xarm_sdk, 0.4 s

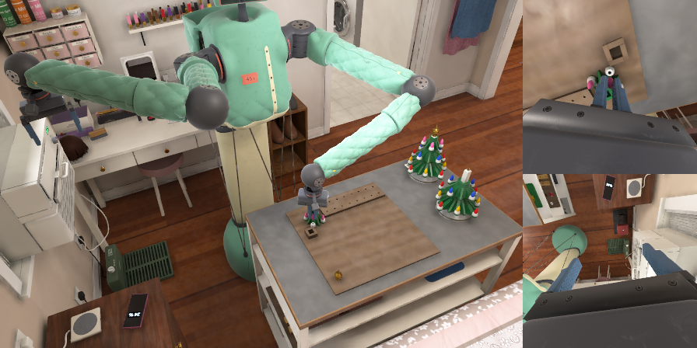R 290 -752 1393, 0 0 -100, 0 -100 0, 110. L 582 -30 878, 0 0 -100, -66 -75 0, 10. Base. Camera 1425 -605 1977, -70 31 -65, 47 88 -9
right.set_servo_cartesian([290.0, -752.0, 1393.2, -179.9, 0.1, 0.0])
right.set_gripper_position(850)
left.set_servo_cartesian([582.3, -30.5, 877.6, -180.0, -0.1, -41.5])
left.set_gripper_position(81)
base.move(0.0, 0.0, 0.0)

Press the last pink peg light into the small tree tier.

right.set_servo_cartesian([289.9, -752.5, 1392.9, -179.9, 0.1, 0.0])
left.set_servo_cartesian([583.7, -30.6, 861.7, -180.1, -0.2, -41.5])
left.set_gripper_position(1)
